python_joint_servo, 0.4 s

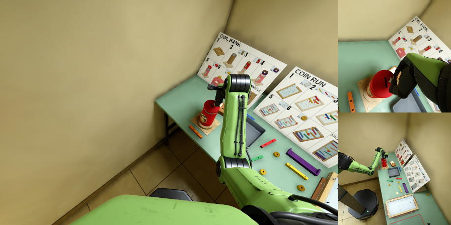R joints 26 4 101 -97 10, 572 -185 173, -10 5 -99, 98 -17 -11, 3, tips 18 32 107, 19 55 108, 6 45 63, -10 43 56. Torso joints 759. Base. Camera 121 6 722, 56 5 -83, 9 -100 0
arm.servo_j([0.449, 0.066, 1.771, -1.688, 0.170])
arm.gripper.move(0.003)
arm.move_thumb(0.018, 0.032, 0.107)
arm.move_index(0.019, 0.055, 0.108)
arm.move_middle(0.006, 0.045, 0.063)
arm.move_ring(-0.010, 0.043, 0.056)
torso.move(0.759)
base.move(0.000, 0.000, 0.000)

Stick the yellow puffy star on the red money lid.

arm.servo_j([0.442, 0.060, 1.774, -1.688, 0.164])
arm.gripper.move(0.000)
arm.move_thumb(0.017, 0.034, 0.104)
arm.move_index(0.020, 0.049, 0.105)
